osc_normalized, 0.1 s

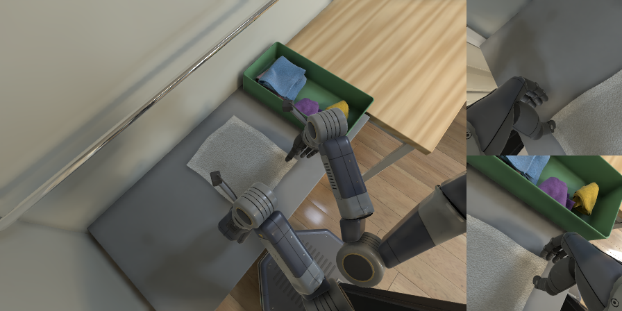R 407 -174 50, 11 46 -88, 5 -89 -45, 40, tips 15 19 124, 21 74 125, 4 75 125, -12 75 122, -27 77 109. L 408 77 52, 11 -46 -88, -6 -89 46, 40, tips 15 -19 124, 21 -74 125, 4 -74 125, -13 -75 122, -28 -77 109. Camera 315 171 775, 28 -28 -92, -74 -67 -3

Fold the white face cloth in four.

[0.001, 0.000, 0.004, -0.001, -0.003, 0.003, 0.15, 0.000, 0.000, 0.000, 0.000, 0.000, 0.000, 0.000, 0.000, 0.000, 0.000, 0.000, 0.000, 0.000, 0.000, 0.000, 0.000, 0.002, 0.005, 0.000, 0.000, 0.000, 0.16, 0.000, 0.000, 0.000, 0.000, 0.000, 0.000, 0.000, 0.000, 0.000, 0.000, 0.000, 0.000, 0.000, 0.000, 0.000]
